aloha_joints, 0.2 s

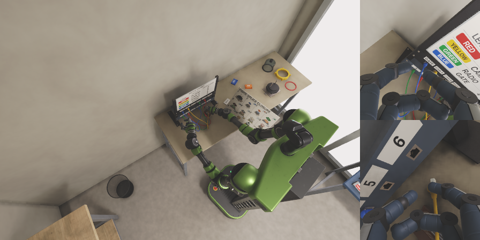R joints 8 12 65 94 -28 49, 720 -256 883, 74 -8 -67, -56 -63 -54, 0, tips 0 -12 146, 12 20 146, -12 -22 98. L joints -3 5 115 -123 52 -87, 661 95 1151, 81 -21 -55, 14 -83 53, 0, tips 0 13 146, 12 -21 146, -12 22 97. Torso joints 728. Base. Camera 146 537 2552, 35 -27 -89, -68 -73 -5
[-0.051, 0.090, 1.999, -2.152, 0.911, -1.520, 0.00, 0.000, 0.013, 0.146, 0.012, -0.021, 0.146, -0.012, 0.022, 0.097, 0.139, 0.204, 1.139, 1.642, -0.488, 0.855, 0.00, 0.000, -0.012, 0.146, 0.012, 0.020, 0.146, -0.012, -0.022, 0.098, 0.728, 0.000, 0.000, 0.000]

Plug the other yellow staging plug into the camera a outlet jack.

[-0.051, 0.090, 1.998, -2.152, 0.911, -1.520, 0.00, 0.000, 0.013, 0.146, 0.012, -0.022, 0.146, -0.012, 0.022, 0.097, 0.154, 0.193, 1.150, 1.636, -0.501, 0.859, 0.00, 0.000, -0.012, 0.146, 0.012, 0.031, 0.149, -0.012, -0.022, 0.097, 0.728, 0.000, 0.000, 0.000]
